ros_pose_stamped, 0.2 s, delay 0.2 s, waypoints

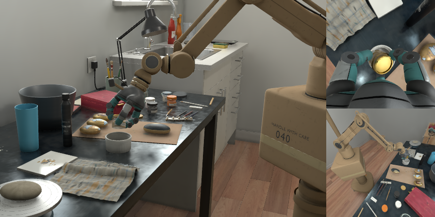R 731 -243 108, 56 6 -83, -30 -92 -27, 41, tips 0 -30 119, 27 16 118, -28 16 119. Camera 1178 903 504, -45 -85 -28, -89 46 3
pose: {position: {x: 0.7314, y: -0.2432, z: 0.1076}, orientation: {x: -0.937, y: 0.187, z: -0.282, w: 0.086}}
gripper: {position: 0.0414}
thumb: {thumb_x: 0.0000, thumb_y: -0.0301, thumb_z: 0.1191}
index: {index_x: 0.0271, index_y: 0.0156, index_z: 0.1183}
middle: {middle_x: -0.0276, middle_y: 0.0159, middle_z: 0.1188}

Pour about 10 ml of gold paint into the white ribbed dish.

pose: {position: {x: 0.7404, y: -0.2342, z: 0.1002}, orientation: {x: -0.929, y: 0.193, z: -0.293, w: 0.121}}
gripper: {position: 0.0272}
thumb: {thumb_x: 0.0000, thumb_y: -0.0221, thumb_z: 0.1152}
index: {index_x: 0.0183, index_y: 0.0108, index_z: 0.1142}
middle: {middle_x: -0.0185, middle_y: 0.0109, middle_z: 0.1138}
